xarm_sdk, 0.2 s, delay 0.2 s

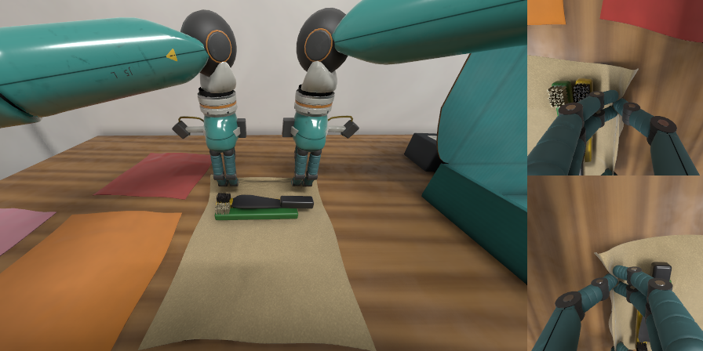R 515 -78 844, 10 1 -99, -99 -1 -10, 0, tips 0 -6 146, 12 5 147, -12 4 147. L 515 74 842, 10 0 -100, 100 1 10, 0, tips 0 7 146, 12 -4 147, -12 -3 147. Base. Head 0 33. Camera 197 0 1059, 84 0 -55, 0 -100 0
right.set_servo_cartesian([515.0, -78.4, 843.8, -174.1, 0.3, -89.6])
right.set_gripper_position(0)
right.move_thumb(0.0, -5.6, 146.0)
right.move_index(11.5, 5.3, 147.4)
right.move_middle(-11.5, 4.1, 147.1)
left.set_servo_cartesian([515.2, 73.7, 842.3, 174.5, 0.0, 90.4])
left.set_gripper_position(0)
left.move_thumb(0.0, 6.8, 145.8)
left.move_index(11.5, -4.1, 147.0)
left.move_middle(-11.5, -3.2, 147.2)
base.move(0.0, 0.0, 0.0)
head.move(0.1, 33.1)

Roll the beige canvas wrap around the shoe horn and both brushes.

right.set_servo_cartesian([500.9, -79.8, 854.9, -169.0, -0.2, -89.6])
right.move_thumb(0.0, 20.2, 130.3)
right.move_index(11.5, -15.7, 136.5)
right.move_middle(-11.5, -15.5, 136.4)
left.set_servo_cartesian([500.4, 74.3, 853.6, 169.2, 0.1, 90.4])
left.move_thumb(0.0, -18.9, 130.5)
left.move_index(11.5, 15.6, 135.8)
left.move_middle(-11.5, 17.6, 135.8)
head.move(0.2, 33.1)
